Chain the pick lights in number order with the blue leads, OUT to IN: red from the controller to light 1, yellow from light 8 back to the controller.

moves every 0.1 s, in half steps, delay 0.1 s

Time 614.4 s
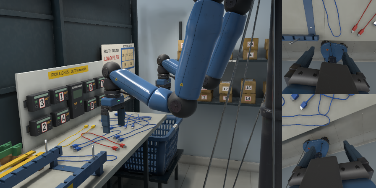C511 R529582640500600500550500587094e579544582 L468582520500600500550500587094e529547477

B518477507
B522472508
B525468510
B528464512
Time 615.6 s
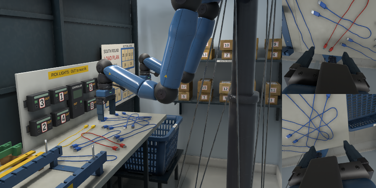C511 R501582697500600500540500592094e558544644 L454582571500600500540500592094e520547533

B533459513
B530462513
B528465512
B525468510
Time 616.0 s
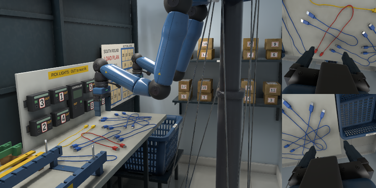C511 R491583713500600500537500593094e551544660 L448582586500600500537500593094e517547548

B521472508
B517477507
B514483506
B509489504
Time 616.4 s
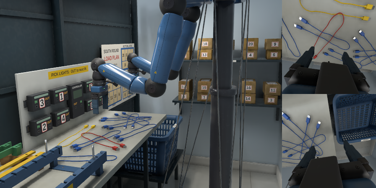C511 R483583726500600500534500594094e543544676 L444582598500600500534500594094e513547564

B504494502
hold
hold
hold
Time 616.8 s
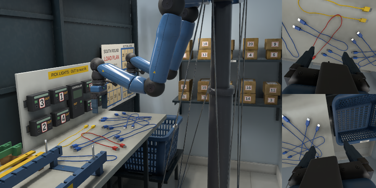C511 R482582727500600500534500594094e542544678 L443582598500600500534500594094e512547565

hold
hold
hold
hold
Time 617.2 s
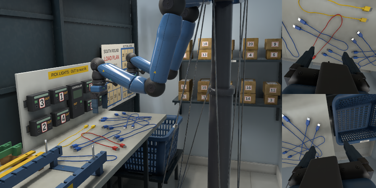C511 R482582727500600500534500594094e543544678 L443582598500600500534500594094e512547565

hold
hold
R479514478502494511460 L504482507505506511460
R455530460503486522460 L510466515511512521460
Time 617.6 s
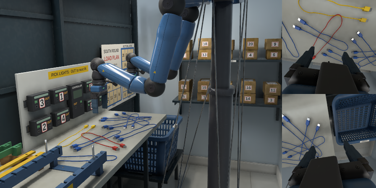C511 R482583726499600500533500594094e542544678 L443582598499600500534500594094e512547565

R446536449503482527460 L514462517515514526460
R442534447502482529460 L514460517515516526500
R441536445502482529462 L512460518512516526460
R441538445504482531500 L511460517512514526470
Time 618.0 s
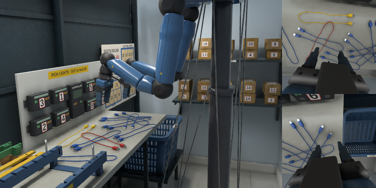C511 R469591715479598501520504598054e547546672 L446573602480597512545498589057e521549562

R439536447504482531500 L512460518514514525500
R441536445504482531500 L512462518514514525500
R441536445504480531500 L509468513510510520500
R442534444504480531500 L507476510507508515500
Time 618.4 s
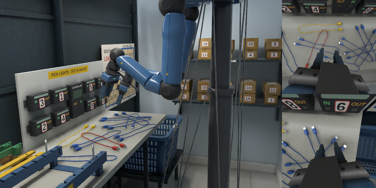C511 R454600702455589498503503600034e552548666 L449564606463590525555500584034e531550556

R444532446502482529500 L505484508507506510500
R448532450503484527500 L503490505504504507500
R462524463503488519500
R475516476502492513500
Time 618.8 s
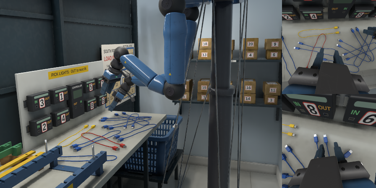C511 R443606692440579494491501600034e552548664 L449561608459587529558500582034e533550555

R483508485501494509500 L500500500
R492504491
R497500495499498503500
R499500498
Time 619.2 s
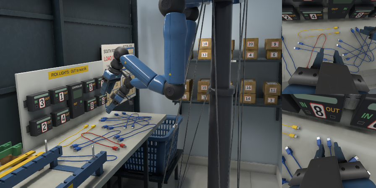C511 R441608689436577493488500599034e551548664 L449561608459587529558500582034e533550555

hold
hold
hold
R490522499
R479544497
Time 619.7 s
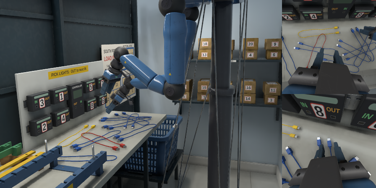C511 R440610689436577492488500599034e550548665 L450561608459587529558500582034e533550555

R479542497
R486528497
R494514499
hold
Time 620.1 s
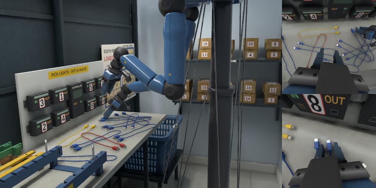C511 R437617689436577492488500599034e545546666 L449561608459587529558500582034e533550555

hold
R500498500500500500466
hold
hold
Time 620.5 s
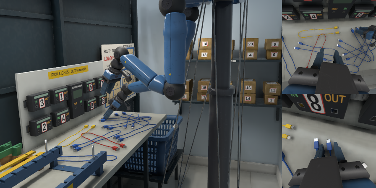C511 R437617689436577492488500599034e545546666 L450561608459587529558500582034e533550555

hold
hold
hold
hold
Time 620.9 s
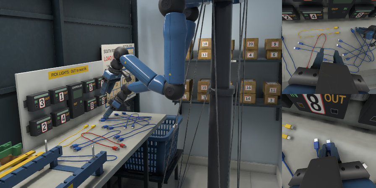C511 R437617689436577492488500599015e545546666 L449561608459587529558500582034e533550555

hold
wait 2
R512468507500506500500
R523438516500512500500
R526438526500522500500
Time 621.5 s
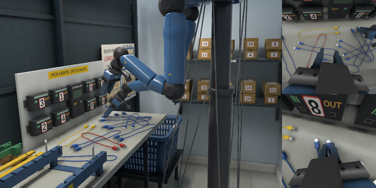C511 R439610691436577495492500600015e549547665 L449562608459587529558500582034e533550555

R523448535500530500500
R519460540500534500500
R514468541500536500500
R504472543500536500500
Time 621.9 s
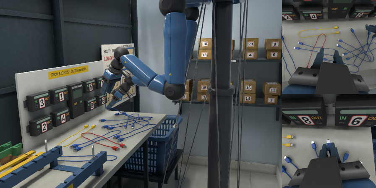C511 R444600699437577511517500598015e555549663 L450561608459587529558500582034e533550555

R492472543500532500500
R483480533500522500500
R477492520502510499500
R480498510502504499500
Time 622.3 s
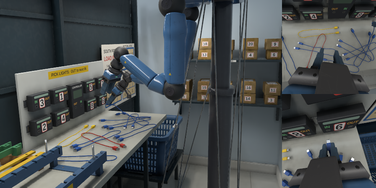C511 R441596706439577521534500594015e552548664 L449561608459587529558500582034e533550555

R489498505
R495498503
hold
hold
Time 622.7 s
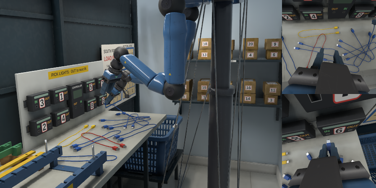C511 R439596707440577522535500594015e549547665 L449561608459587529558500582034e533550555

R502500499
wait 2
R493498504
R487498506499500498500
R484498508
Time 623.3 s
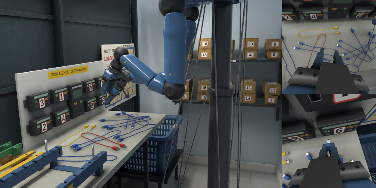C511 R438596707440577522535500594015e547547666 L449561608459587529558500582034e533550555

R484498508499500498500
R485498507
R484500505
R486500504
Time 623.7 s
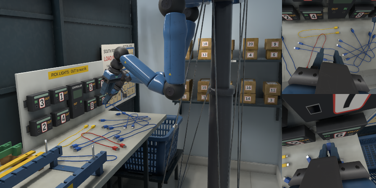C511 R435596709441578522535500594015e544546667 L449561608459587529558500582034e533550555

R486500504501500502500
hold
hold
hold
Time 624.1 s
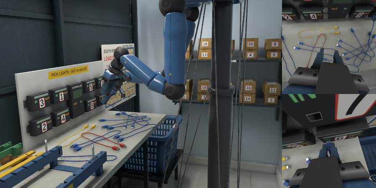C511 R432596710441577522535500594015e542545668 L450561608459587529558500582034e533550555

R491500504
R484500505
R486500504501500502500
hold
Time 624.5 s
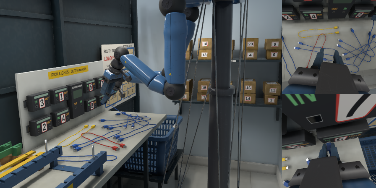C511 R432596710441578522535500594015e540545668 L450561608459587529558500582034e533550555

R491500504
hold
hold
R484502505501500504500
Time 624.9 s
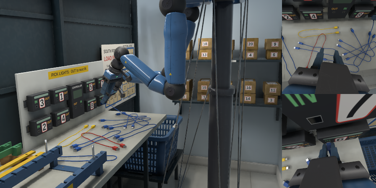C511 R432596710441578522535500594015e540545668 L450561608459587529558500582034e533550555

R478502507
hold
hold
hold
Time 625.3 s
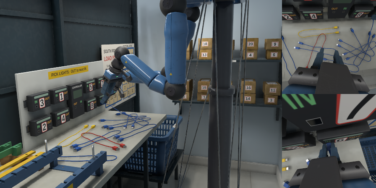C511 R431596710441577522535500594015e539544669 L450561607459586529558500582034e533550555

hold
R494500502501500502500
R502496499500500500500
R503496498
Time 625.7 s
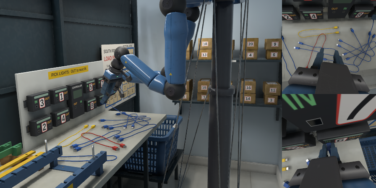C511 R431596710441577522535500594015e540544669 L450561608459587529558500582034e533550555

R503496498500500500500
hold
hold
R502496499500500500511
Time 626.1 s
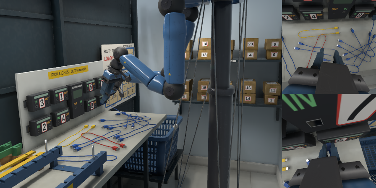C511 R431596710441578522535500594015e540545668 L449561608459587529558500582034e533550555

hold
hold
R503498498
R505496497500498500508
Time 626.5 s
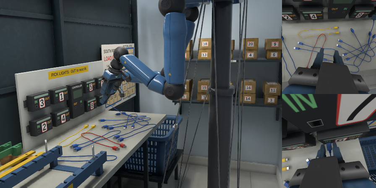C511 R431596710441578522535500594026e540545668 L449561608459587529558500582034e533550555

R518474488
R532456477500496500500
R529474450500482500500
R518506424501470502500
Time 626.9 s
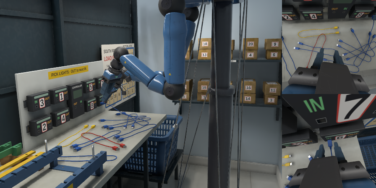C511 R436590706440578520531500595034e547547665 L449562608459587529558500582034e533550555

R510536417499466503500
R507556419499464503500
R505562427501466502500
R507556434500470500500
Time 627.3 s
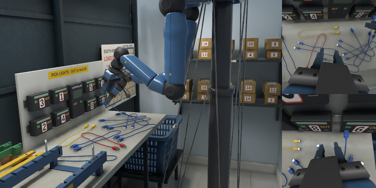C511 R438599688436577504506500600034e552548662 L450561608459587529558500582034e533550555

R506540451498476501500
R504526469498484501500
R502516482500492500500
R502508489500496500500
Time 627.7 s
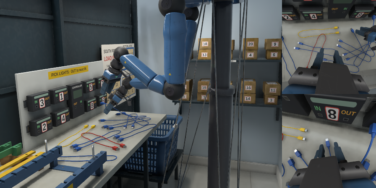C511 R439607679436577494490500599034e553548662 L449561608459587529558500582034e533550555

R501504494
hold
hold
R500498500
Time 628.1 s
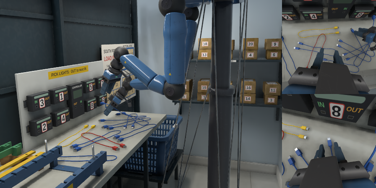C511 R439608678436577493489500599034e553548662 L449561608459587529558500582034e533550555

hold
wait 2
R487522499
R476544499
R476542499
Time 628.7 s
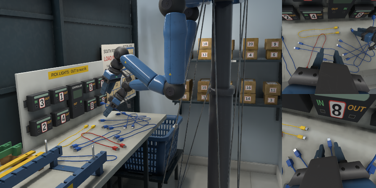C511 R436612677436577493489500599034e549548662 L450561608459587529558500582034e533550555

R483530499
R492514498
hold
hold
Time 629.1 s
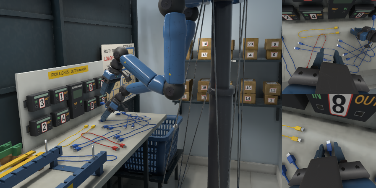C511 R434616677436577493489500599034e545547663 L449561608459587529558500582034e533550555

R503500501500500500466
hold
hold
hold
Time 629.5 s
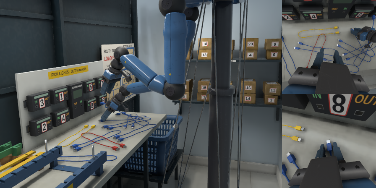C511 R434616677436577493489500599022e545547663 L450561608459587529558500582034e533550555

hold
hold
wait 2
R508468502500502500500
R518432505500506500500
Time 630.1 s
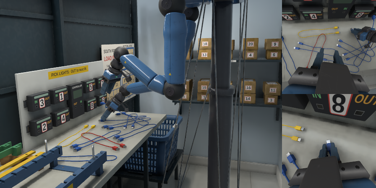C511 R434616677436577493489500599015e547547663 L449561608459587529558500582034e533550555

R517412511500514500500
R513404516500522500500
R508400519500528500500
R504400521500532500500
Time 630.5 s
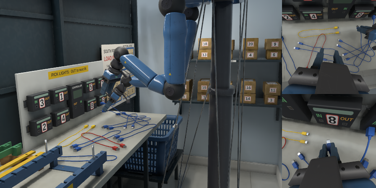C511 R438596680436577501502500600015e553548661 L450561608459587529558500582034e533550555

R504400521500532500500
R501402521500532500500
R494412523500528500500
R482428524500522500500
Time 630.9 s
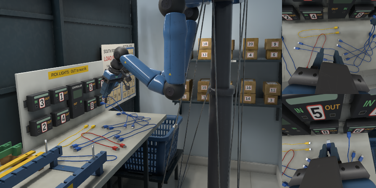C511 R439574685438577516526500597015e550548661 L449561608459587529558500582034e533550555

R474456519500514500500
R473480513502506499500
R479494509
R489498505
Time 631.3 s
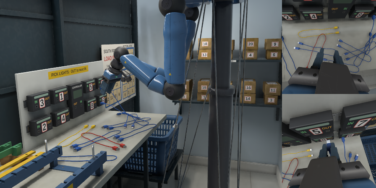C511 R433566688440577522534500594015e543546662 L449561608459587529558500582034e533550555

R495500503
R500500500
hold
hold
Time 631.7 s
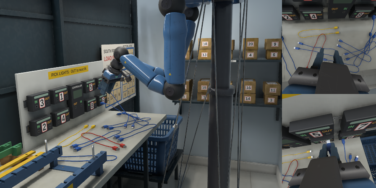C511 R433566689440577522534500594015e543546662 L449561608459587529558500582034e533550555

hold
R493498504
R487496509499502498500
R484496508498502497500
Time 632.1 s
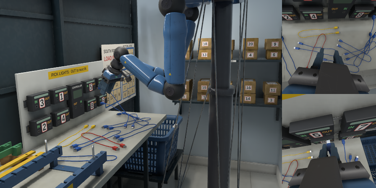C511 R431566690440577522535500594015e541545663 L449561608459587529558500582034e533550555

R484496508
R484498508
R484500505
R484500505
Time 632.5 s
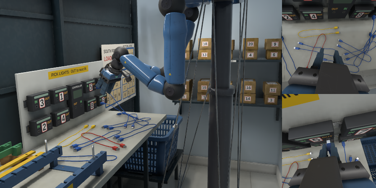C511 R427566692441578522535500594015e537544664 L449561608459587529558500582034e533550555

R483500506
R477500508501500504500
R472500509
R477500508
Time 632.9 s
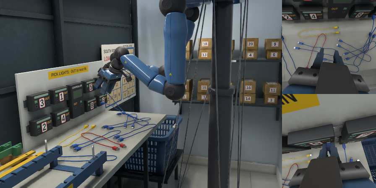C511 R425566692441578522535500594015e534543665 L450561608459586529558500582034e533550555

hold
hold
hold
R494498502501500502500
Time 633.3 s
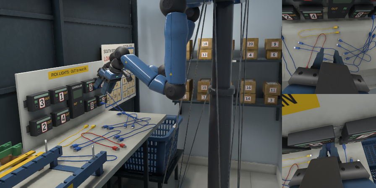C511 R424566693441578522535500594015e533542665 L450561607459587529558500582034e533550555

R503496498500500500500
R505496497
hold
hold
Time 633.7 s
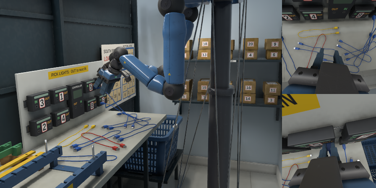C511 R424566693442578522535500594015e534543665 L449562608459587529558500582034e533550555

R489500502501500504500
R478502507502500506500 L502498499
R475502509
R477502508
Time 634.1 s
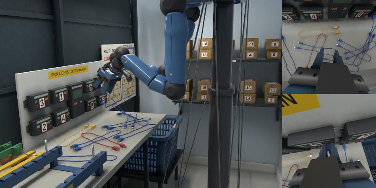C511 R424566693441578522535500594015e533542665 L451561607459586529558500582034e533550555

hold
R478502507502500506500
hold
hold
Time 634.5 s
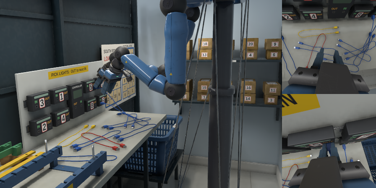C511 R424566693441578522535500594015e533542665 L450561607459586529558500582034e533550555

R491500504501500502500
R500496500500500500500
R503496498
R501496497500500500500
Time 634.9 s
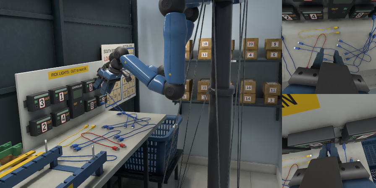C511 R424566693442578522535500594015e533543665 L449561608459587529558500582034e533550555

hold
hold
R501496497498498501511
hold
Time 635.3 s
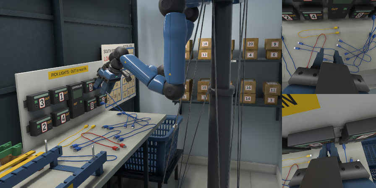C511 R424566693442579521535500594015e533543665 L449561608459587529558500582034e533550555

R503496498501500502500
hold
R502498499500500500500
R500500500
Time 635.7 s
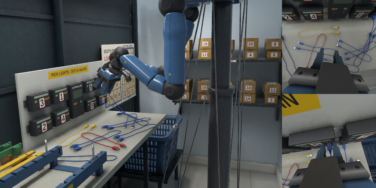C511 R425565692441578522535500594026e534543665 L449561608459587529558500582034e533550555

R504498499500500500508
R523480495500502500500
R545466492500504500500
R567492497500512500500
